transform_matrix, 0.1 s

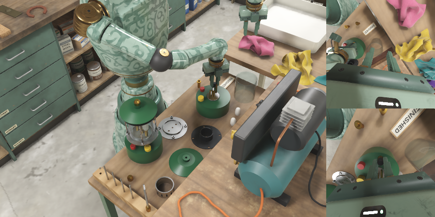R 396 127 100, -2 0 -100, 58 81 -1, 16. L 458 302 308, 1 0 -100, 76 65 1, 36. Base. Camera 1049 -919 1209, -48 50 -72, 77 64 -6
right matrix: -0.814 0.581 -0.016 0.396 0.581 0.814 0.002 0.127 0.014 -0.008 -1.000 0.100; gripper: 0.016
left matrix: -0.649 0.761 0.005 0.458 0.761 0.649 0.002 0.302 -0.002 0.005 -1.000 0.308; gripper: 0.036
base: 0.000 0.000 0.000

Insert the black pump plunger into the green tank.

right matrix: -0.814 0.581 -0.009 0.396 0.581 0.814 0.002 0.127 0.008 -0.004 -1.000 0.093; gripper: 0.000
left matrix: -0.649 0.761 0.006 0.458 0.761 0.649 0.002 0.302 -0.002 0.006 -1.000 0.309
